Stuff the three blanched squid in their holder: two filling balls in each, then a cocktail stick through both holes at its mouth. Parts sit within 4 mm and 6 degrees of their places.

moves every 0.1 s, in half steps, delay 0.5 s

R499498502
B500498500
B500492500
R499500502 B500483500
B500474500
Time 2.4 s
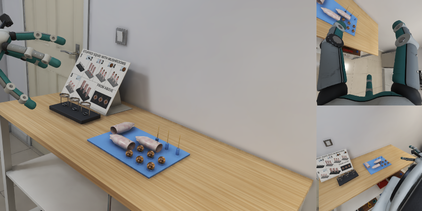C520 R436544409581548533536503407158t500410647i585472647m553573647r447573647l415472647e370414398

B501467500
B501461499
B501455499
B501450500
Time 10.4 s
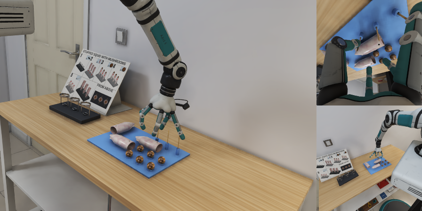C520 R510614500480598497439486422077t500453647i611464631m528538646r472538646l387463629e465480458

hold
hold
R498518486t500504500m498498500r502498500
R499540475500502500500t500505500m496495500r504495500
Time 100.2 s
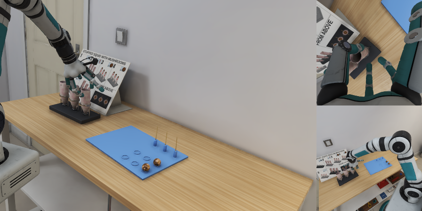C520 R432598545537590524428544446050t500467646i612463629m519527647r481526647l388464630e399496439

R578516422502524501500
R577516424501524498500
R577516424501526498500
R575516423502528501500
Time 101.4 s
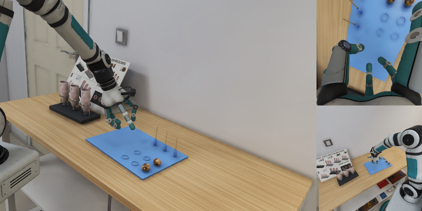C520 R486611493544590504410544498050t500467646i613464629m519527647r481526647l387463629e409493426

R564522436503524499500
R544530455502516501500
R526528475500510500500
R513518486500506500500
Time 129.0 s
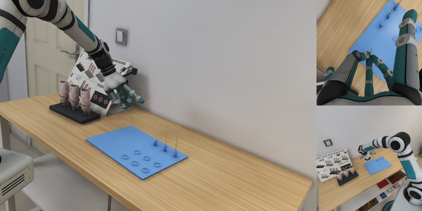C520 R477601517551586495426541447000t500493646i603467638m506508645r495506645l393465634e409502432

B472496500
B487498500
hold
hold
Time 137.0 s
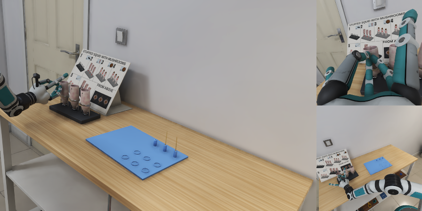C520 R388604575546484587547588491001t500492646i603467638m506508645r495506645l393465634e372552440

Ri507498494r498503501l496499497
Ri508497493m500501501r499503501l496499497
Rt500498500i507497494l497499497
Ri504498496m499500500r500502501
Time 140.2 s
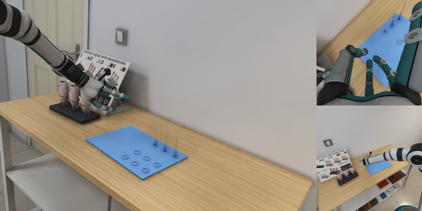C520 R471600515574566516446571455022t500481646i613463629m511515646r489515647l387464629e402513416

R603506461504514533500
R603506461509508533500
R596510462511504532500
R573514468511500528500
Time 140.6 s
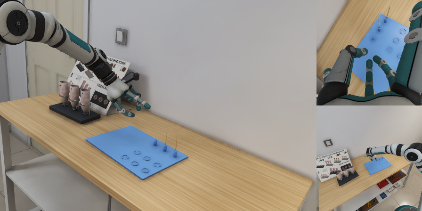C520 R492601506559581502426555462022t500481646i613463629m511515646r489515647l387464629e414519417

R547520480509496522500
R525514490507496514500
R512508493504500506500
R504502495503500504500
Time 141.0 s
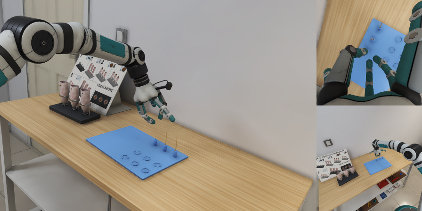C520 R516604497534594503411533470022t500481646i613463629m511515646r489515647l387464629e431529416

R502500496
hold
hold
hold
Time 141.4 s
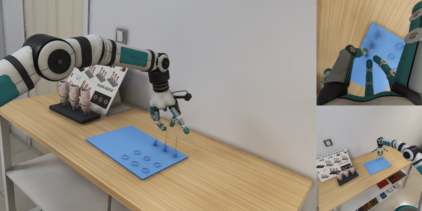C520 R521608496525597507408526469022t500481646i613463629m511515646r489515647l387464629e438536415

hold
hold
R495498497
R494498499
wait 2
R499498497
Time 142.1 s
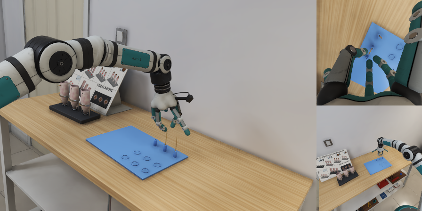C520 R522608495524597508408525469022t500481646i613463629m511515646r489515647l387464629e439536415

R499500497t500501500m500499500r501499500
R504508502t500504500m497497500r503496500
R508518506
R506526505t500504500m497496500r503495500
R502526501t500504500m497496500r503495500
R497518496t500504500m497496500
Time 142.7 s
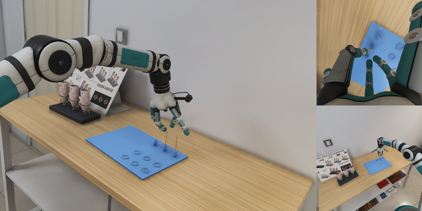C520 R521608496524597508408525469022t500481646i613463629m511515646r489515647l387464629e438536415

R497510496t500504500m498497500
Rt500503499i499500501m498497499r503497498l501500501
Rt500501500i501500500m499499499r501499499l500500499
Rt500501501m499500500l500500499
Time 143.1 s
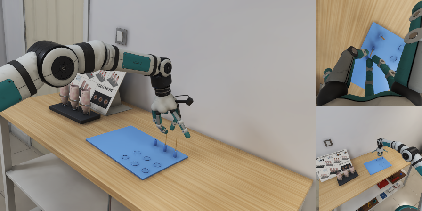C520 R522613497524597508408525469012t500486646i613463629m508511647r492511647l387464629e440540416

Rt500500501m499500500l499500499
Rt500503499
Rt500505498
hold
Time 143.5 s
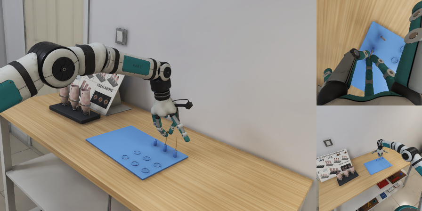C520 R522615497524597508408525469005t500490646i613463629m507508647r494508647l388464630e440540416

Rt500504499
Rt500504498
Rt500505498
hold
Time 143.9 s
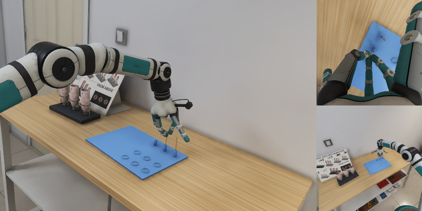C520 R522615497524597508408525469005t500491646i612464630m507508647r493508647l387463628e440540416

Rt500505498
Rt500504497
Rt500502498
hold
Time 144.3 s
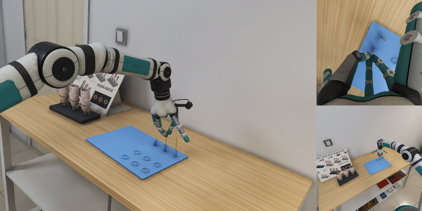C520 R522615497524597508408525469002t500495645i612464630m507509647r493508647l387463629e440540416

hold
R495474496
R488450497
R471438501495500496500
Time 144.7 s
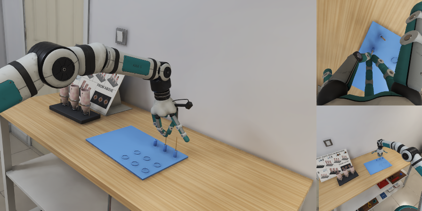C520 R522615497524597508408525469002t500496645i612464630m507510648r493509647l387463629e440540416

R451444510491498491500t500499500
R425460522485496484500
R408474531480494477500t500498501
R399480536480492473500t500500501
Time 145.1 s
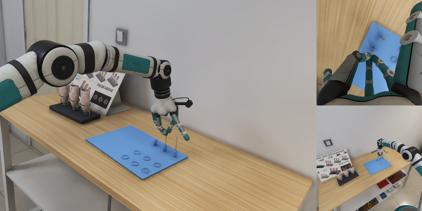C520 R521610496524597508408525469003t500495645i612464630m507510647r493509647l387464629e439537415

R397480535482490472500t500502499
R398480533486488469500t500502499
R400482532489488468500t500503499
R400482532490486469500t500502499
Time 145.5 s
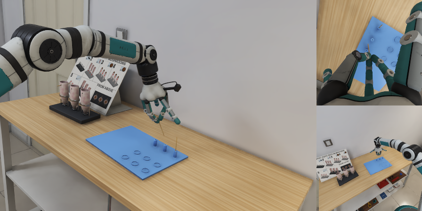C520 R504600502538593498414534463003t500494645i612464630m507509647r493509647l387464629e428528418

R403482531495484469500
R406484530497482470500
R408484531499480471500t500501499
R410488530502478472500t500500499
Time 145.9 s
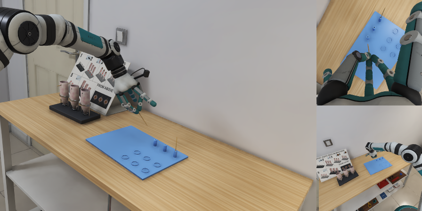C520 R482596509559581494428549452002t500495645i612464630m507509647r493508647l387464629e412521420

R411490528505478471500
R414494528507478472500
R415496530508476475500t500501500
R417498529507474477500t500503499
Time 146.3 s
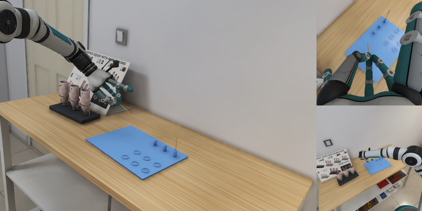C520 R464593515574567501446561443002t500495645i612464630m507509647r493509647l387464629e399517420

R419500530509474477500
R420502533512472479500t500503499
R420506533511472481500
R420510533513470482500
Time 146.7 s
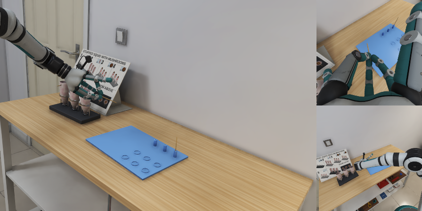C520 R442591524586547520474574438002t500495645i612464630m507509647r493509647l387464629e388515420

R420514533514470485500
R421520535513470486500
R422522538515468487500
R424528539516466490500
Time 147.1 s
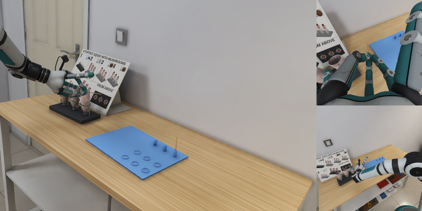C520 R424592532585531541498581442002t500496645i612464630m507509647r493509647l387464629e380516420

R426532540514468493500
R436532536512472494500
R450528530511476496500
R473516514
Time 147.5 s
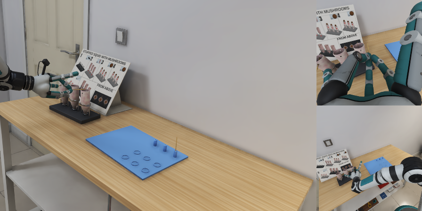C520 R406596541576517563520586453002t500496645i612464630m507509647r493509647l387464629e374520423

R492502503502494501500
R501496498
hold
hold
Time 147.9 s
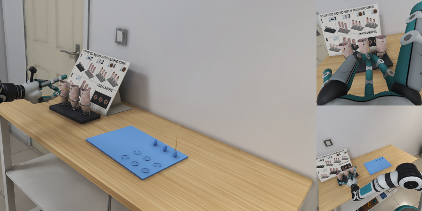C520 R393602548563509577530588464002t500496645i612464630m507509647r493509647l387464629e370526427

hold
R504496497
R506496496
hold
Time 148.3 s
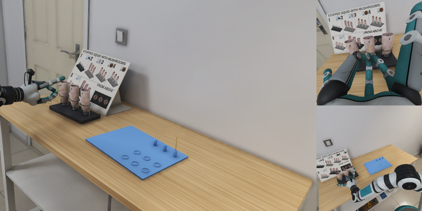C520 R392603549561509578531589466002t500496645i612464630m507509647r493509647l387464629e370527428

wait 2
R508496497496502503500
R514496498494502504500
R513494500494500504500
R509498500
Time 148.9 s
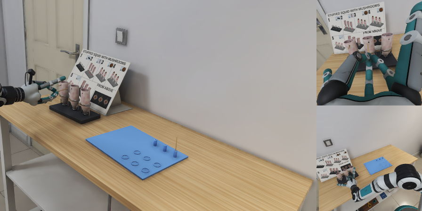C520 R393603549561509578531589466002t500496645i612464630m507509647r493509647l387464629e370527427

R506498501
hold
hold
hold
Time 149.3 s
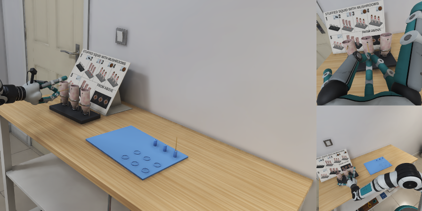C520 R394603549562513578529588462002t500496645i612464630m507509647r493509647l387464629e371525427

R502496501499502502500
R502494505497502501500
R503498508
R507500508
R514500513
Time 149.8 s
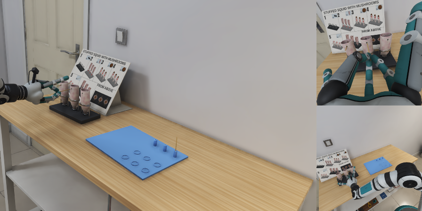C520 R395603550562514578528588462002t500496645i612464630m507509647r493509647l387464629e372525427

R516496521
R518496526
R518496526
R516496518
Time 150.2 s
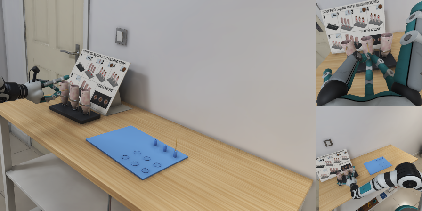C520 R396603551562515577528588460002t500496645i612464630m507509647r493509647l387464629e372526428

R512498512
R511498514
R515498520
R516498523499504502500
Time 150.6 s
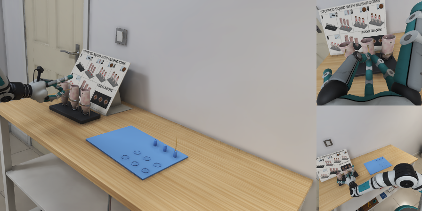C520 R399603557562515577528588460002t500496645i612464630m507509647r493509647l387464629e374530430

R514500522499508502500
R507498512
hold
R502496496
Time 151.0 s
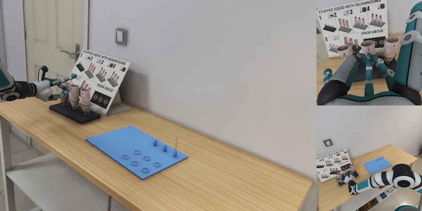C520 R401603561562515577528588460002t500496645i612464630m507509647r493509647l387464629e375533432

hold
Rt500499500
Rt500499500i501500500m500499500r500499500
Rm500501500r500501500
